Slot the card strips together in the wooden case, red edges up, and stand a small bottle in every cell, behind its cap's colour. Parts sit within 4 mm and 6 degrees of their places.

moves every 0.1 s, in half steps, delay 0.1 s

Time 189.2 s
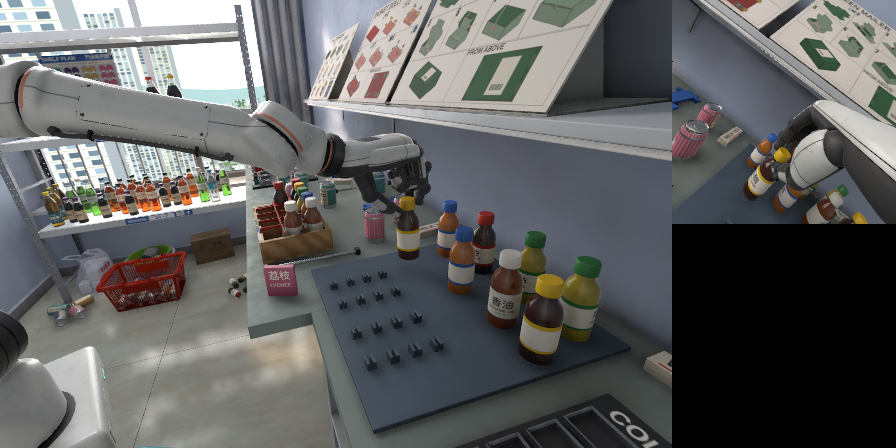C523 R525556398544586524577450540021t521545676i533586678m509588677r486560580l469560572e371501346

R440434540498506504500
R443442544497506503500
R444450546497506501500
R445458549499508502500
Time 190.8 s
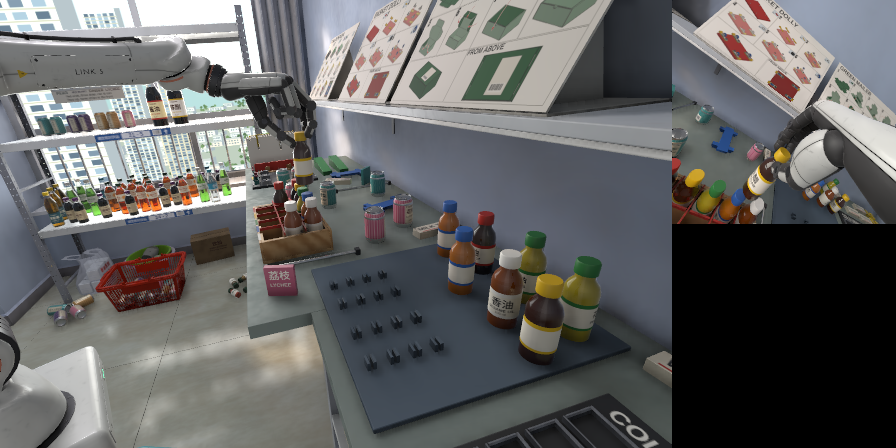C523 R470531452544589511587455521021t521545676i533585678m509588677r486560580l469560572e355499350

R433506574499502502500
R439508568499502502500
R454510553
R468508535
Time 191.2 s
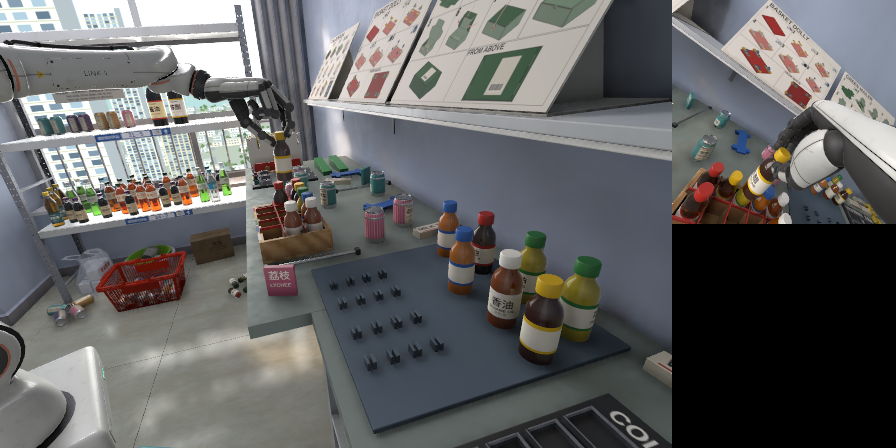C523 R456532468544589509587455519021t521545676i533585678m509588677r486560580l469560572e357500358

R485504515
hold
hold
hold
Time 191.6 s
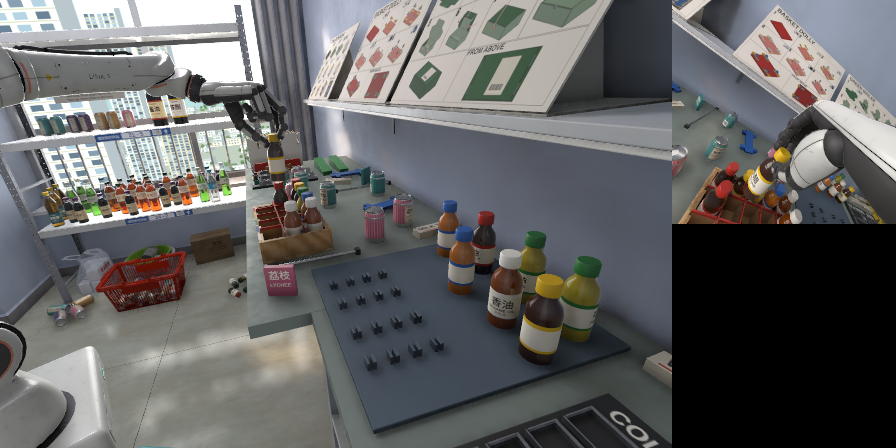C523 R453533472544590509587456519021t521545676i533585678m509588677r486560580l469560572e357500359

hold
hold
R500498496
R500498494
hold
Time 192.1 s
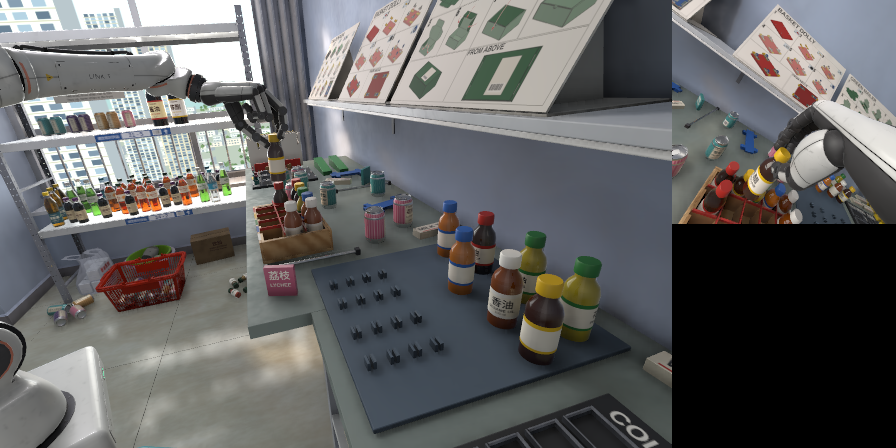C523 R454533471543590509588456519021t521545676i533585678m509588677r486560580l469560572e357500359

hold
hold
R499512497
R498530499501500498500
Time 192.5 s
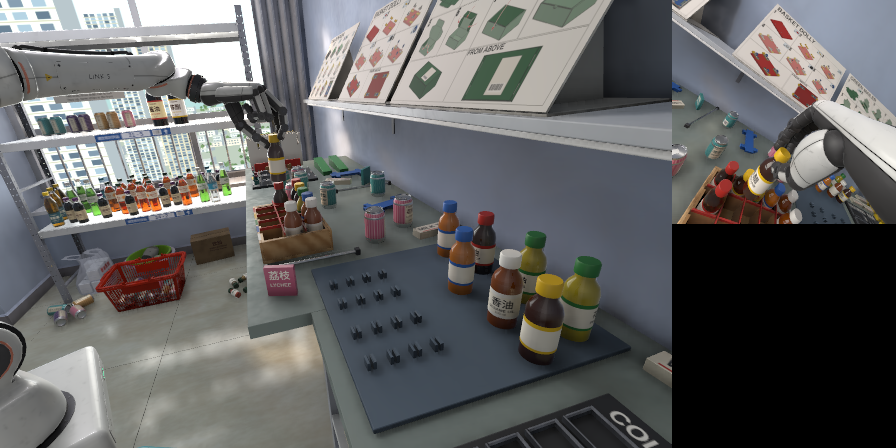C523 R454534471543590509588456519021t521545676i533585678m509588677r486560580l469560572e357500359

R498546499502500496500
R498556499
R501562498
R501562498
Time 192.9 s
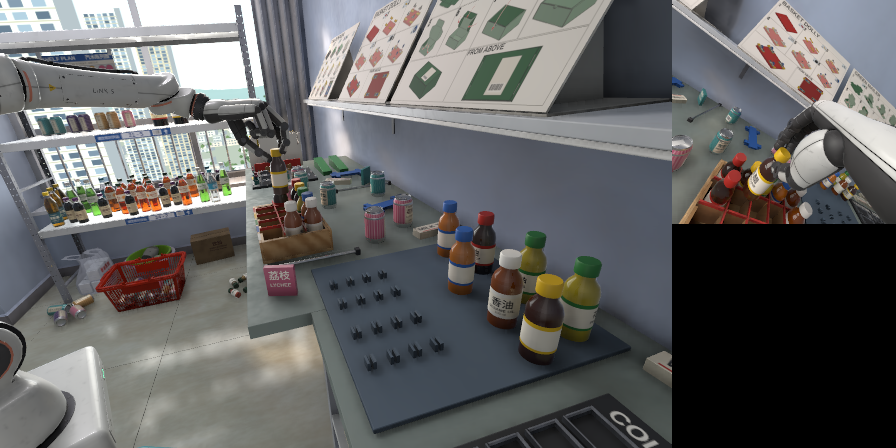C523 R454547472545589510587454519021t521545676i533585678m509588677r486560580l469560572e357500358

R500552496
R499542497
R499546497
R499552497
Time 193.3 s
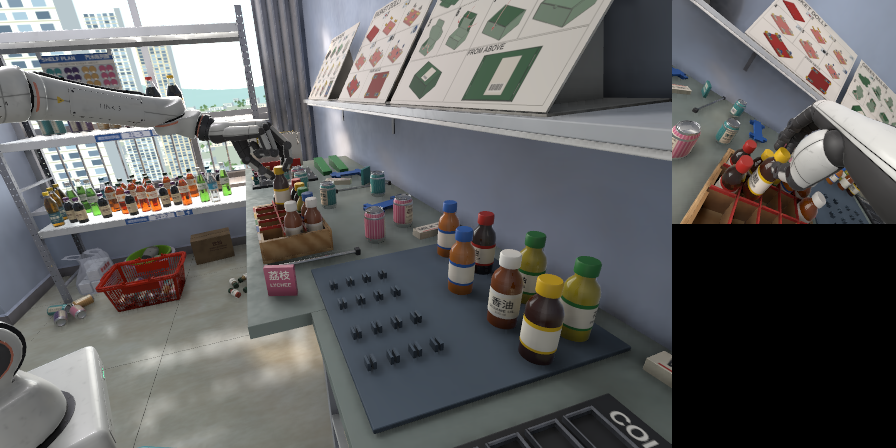C523 R454558471545589510587454519021t521545676i533585678m509588678r486560580l469560572e357501359

R499552497
R501544498
R499532497
R500520496
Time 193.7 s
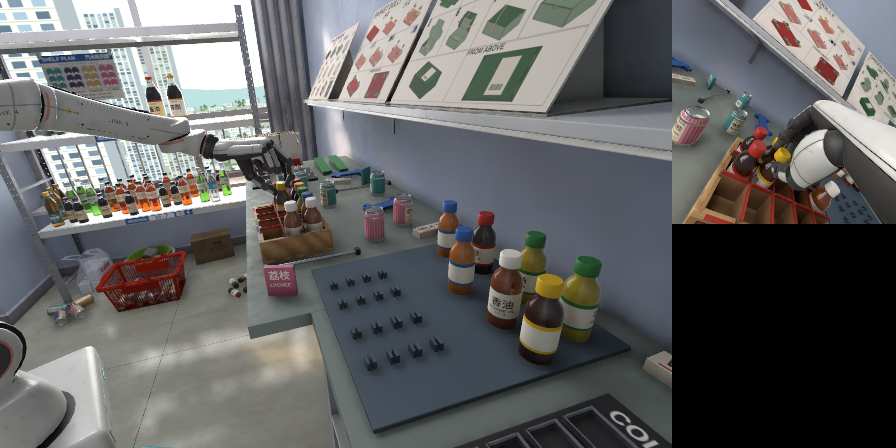C523 R454569471545589510587454519021t521545676i533585678m509588677r486560580l469560572e358501361

hold
R499500497
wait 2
Rt500513497i499494498m500493498
R502498496t500504499i500498499m500498499
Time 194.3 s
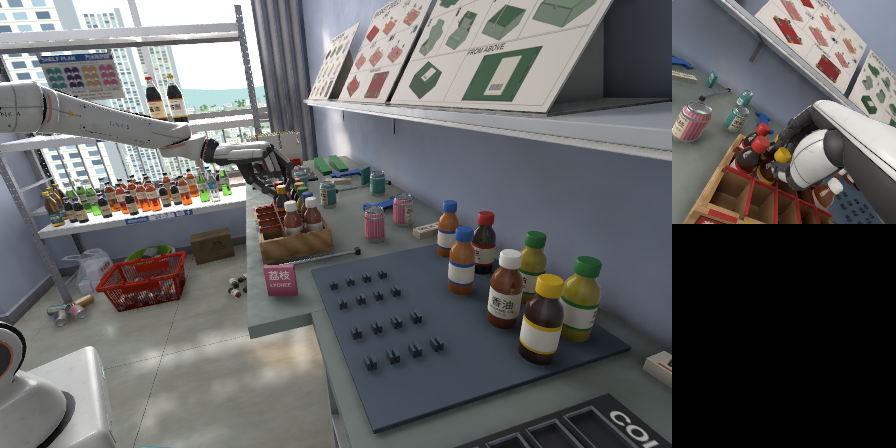C523 R453569471545589510587454519021t521545676i533586678m509588677r486560580l469560572e358501361

Rt500499500i500501500m500501500
R501496498t500499500m500501500
R501486498t500498500i500502500m500502500
R499472497t500498500i500503500m500502500
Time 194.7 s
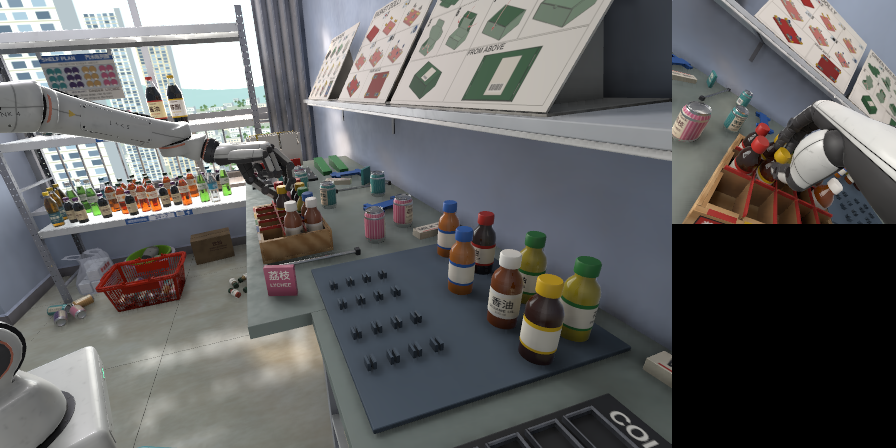C523 R454569471544589510587455519025t521542677i534587678m509590678r486560580l469560572e358501361

R500462496t500496500i500507500m500506500r500499502l500499502
R500460494t500494500i500509500m500507500r500496504l500500504
R506464485t500494500m500505500r500498508l501497507
R514466471t500498500i500503500r500499506l500498504
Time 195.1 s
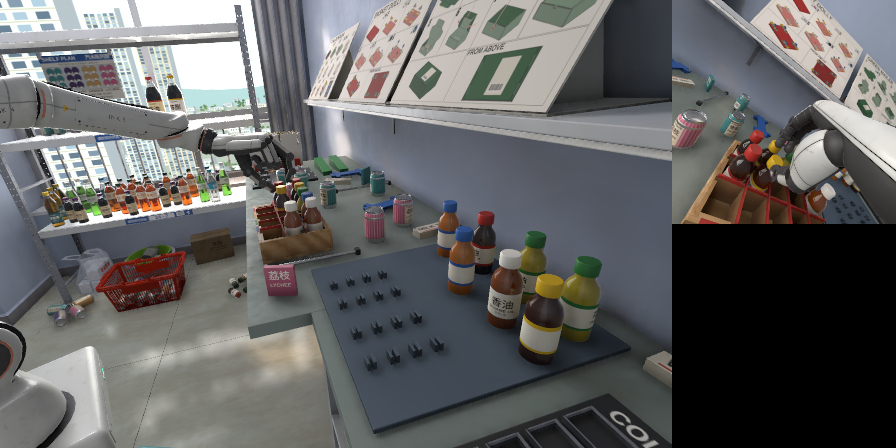C523 R454562471545589510587454519038t521536677i534595678m509597678r486557583l469559575e357500359

R530468449r500500504l501498506
R545470432r500500503l501498504
R558470418501498498500r500500503l501499504
R562472413r500500503
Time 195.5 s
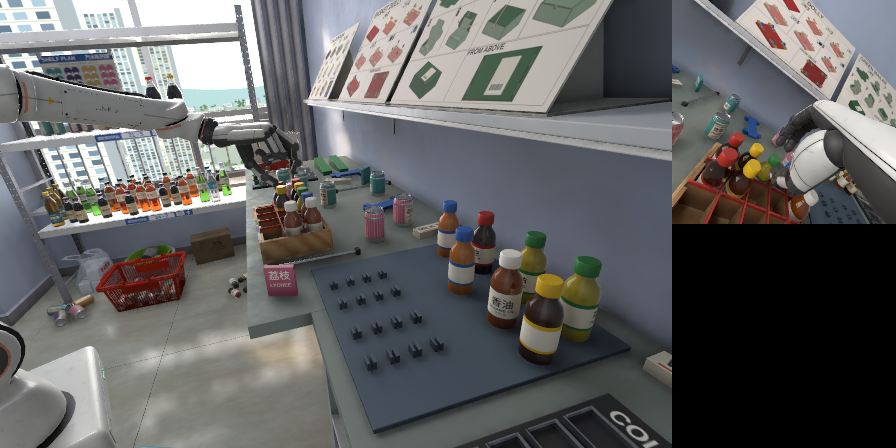C523 R462555459544589510587454520040t521535677i534597678m509597678r486557590l470555582e355499350

R565472412501498498500r500500503l500500502
R566472413501498498500r500500503
R567472411501498498500
R565474412501498498500
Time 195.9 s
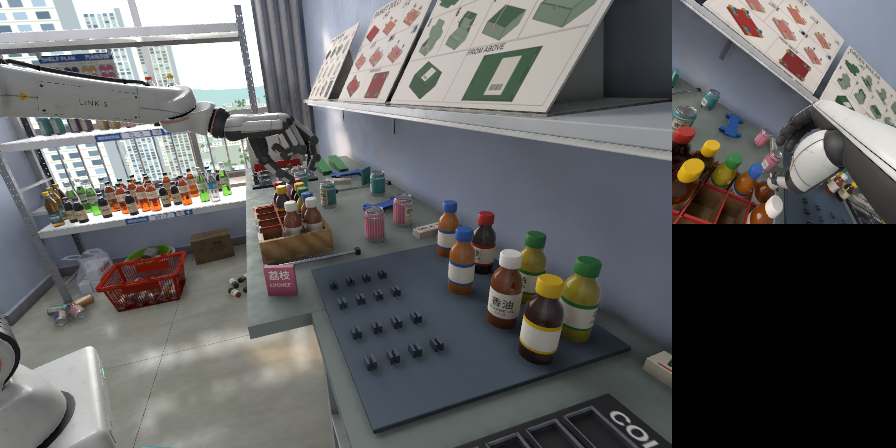C523 R476550441545589512586454522040t521535677i534597678m509597678r486557594l469555585e351499344

R565474410501496498500
R565474412
R565474410500498496500
R565478412500496496500
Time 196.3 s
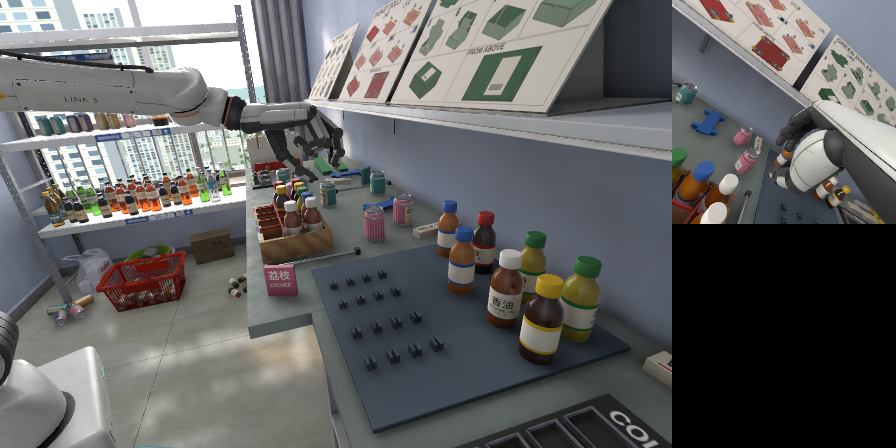C523 R491544422545588513585453524040t521535677i534597678m509597678r486557594l469555585e350498342

R562482418
R558486422501498498500
R555492425501498498500
R555496425499498497500
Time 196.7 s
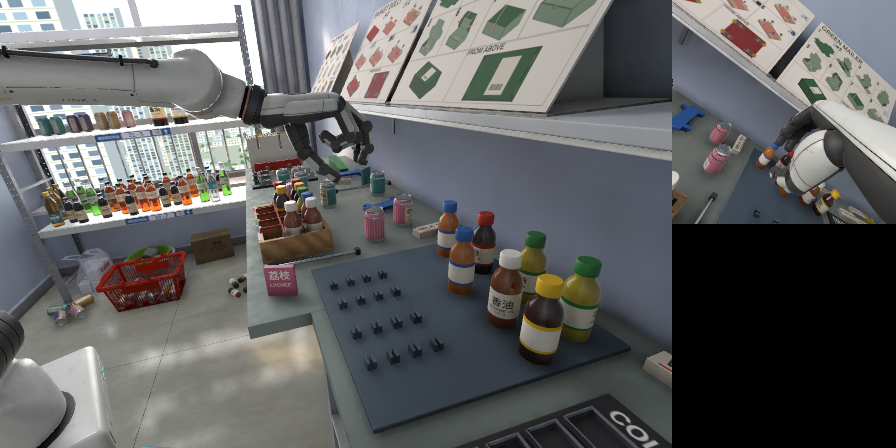C523 R504541405546588515584452526040t521535677i534597678m509598678r486557594l469555585e353499343

R553504429499498497500
R555516430502498496500
R556528428502498496500
R559546431501498498500
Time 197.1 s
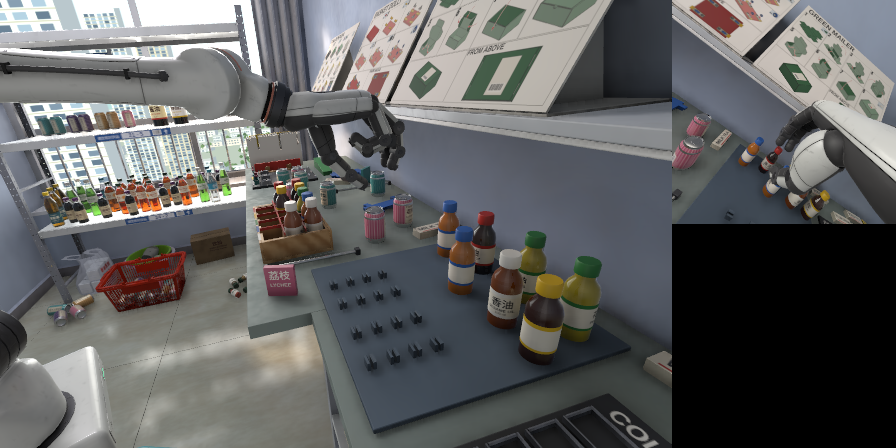C523 R517543389546587516583451528040t521535677i534597678m509598678r486557594l469555585e361499344

R561558436499498497500
R559568446499498497500
R555572456
R543562470
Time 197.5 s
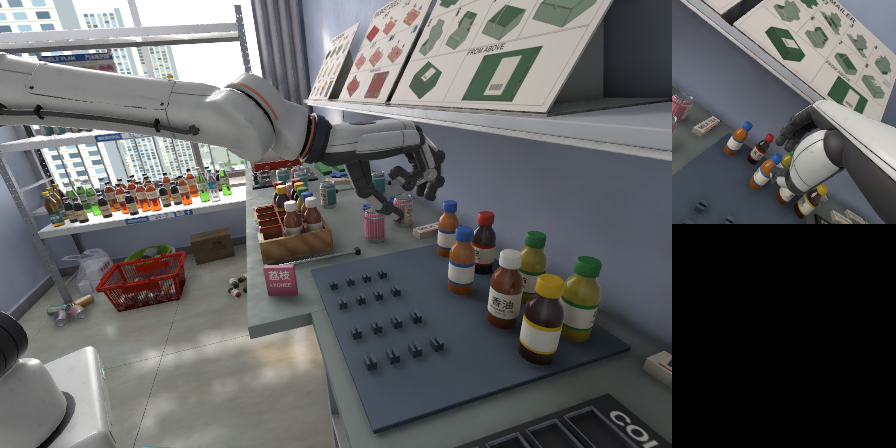C523 R530557376546587517582451530040t521535677i534597678m509598678r486557594l469555585e374502343

R529544482
R513522495
R503506499
R497498501501500498500
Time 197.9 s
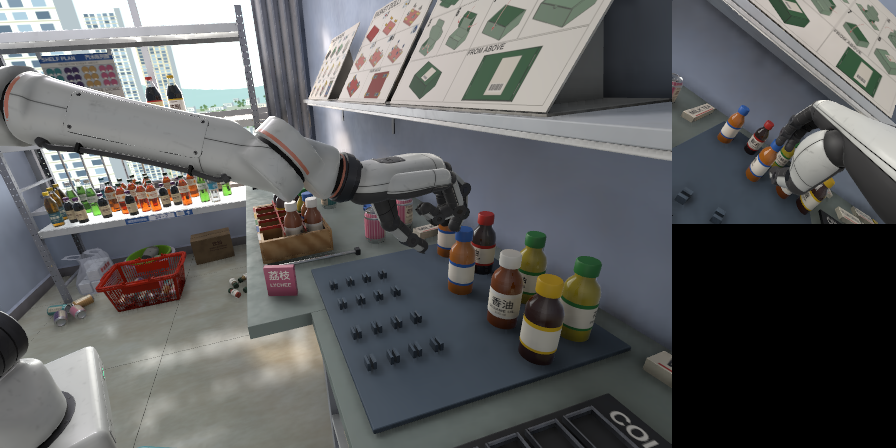C523 R536565373546587517582451529040t521535677i534597678m509598678r486557594l469555585e380504343

hold
hold
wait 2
R497498501
R497498503
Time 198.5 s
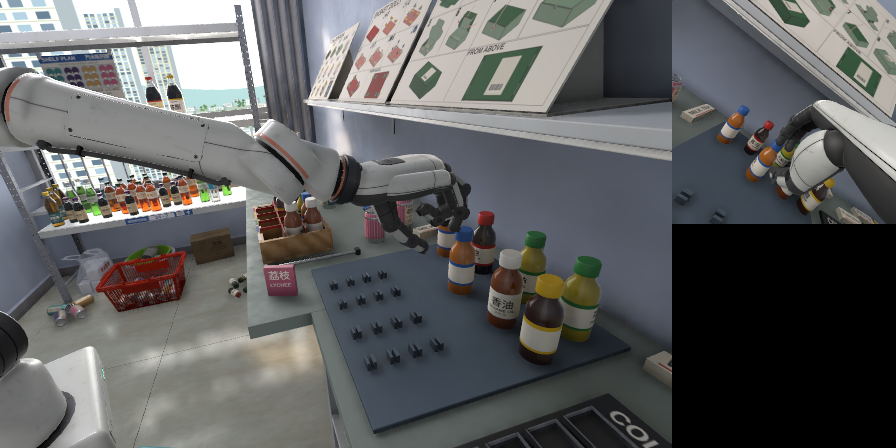C523 R536565373547587517582450529040t521535677i534597678m509598678r486557594l469555585e379504343

hold
R497496501
hold
hold
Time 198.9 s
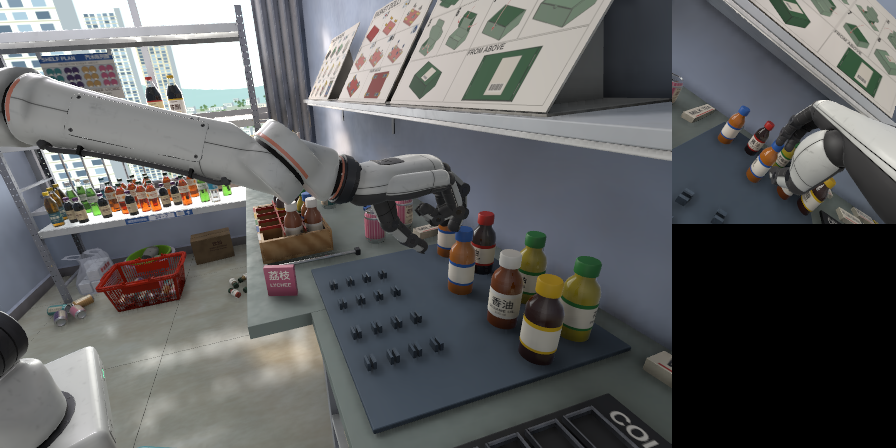C523 R536565373547587517582450529040t521535677i534597678m509598678r486557594l469555585e379504343

R515500506
R534502512
R547504517
R551502519
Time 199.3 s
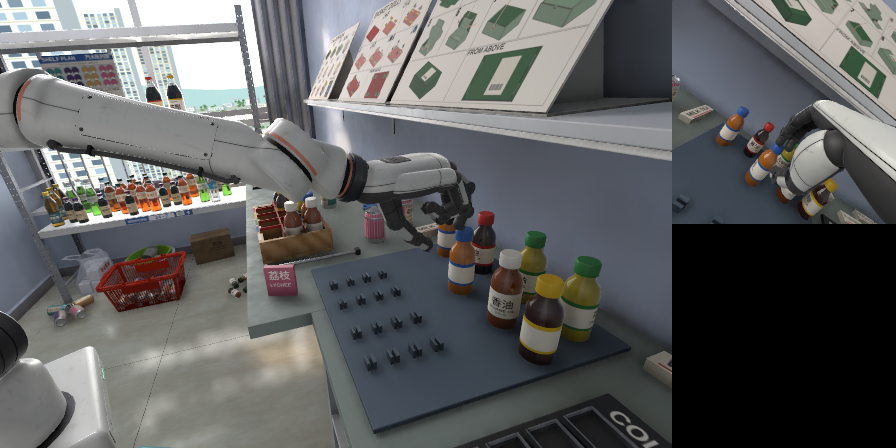C523 R541566375546587517582451529040t521535677i534597678m509598678r486557594l469555585e386506344

R543502516
R530504510
R516508504
R506514502
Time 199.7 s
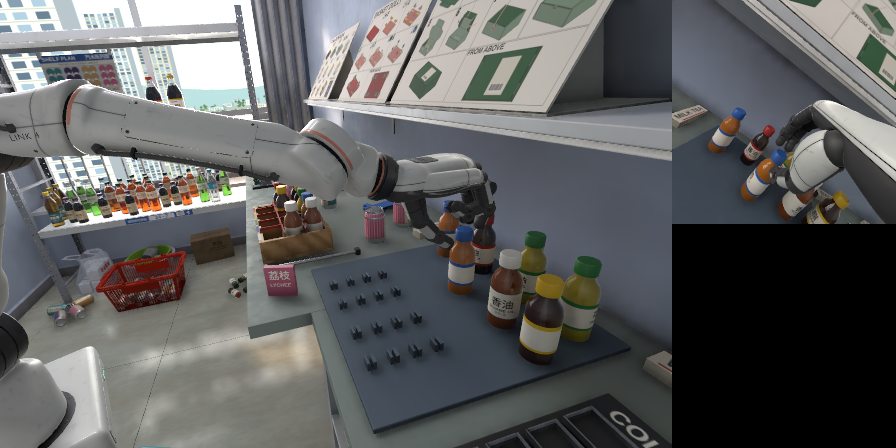C523 R549567378546587517582451530040t521535677i534597678m509598678r486557594l469555585e393510345

R500512500
hold
hold
hold
